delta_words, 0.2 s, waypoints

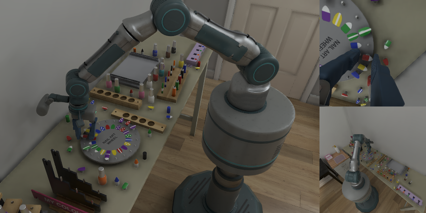R -268 823 786, -8 100 1, -100 -8 2, 34. Base. Camera 1672, 3 64 76, 100 -5 0

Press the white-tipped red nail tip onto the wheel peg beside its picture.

R left 1 up 2 tipaway 0
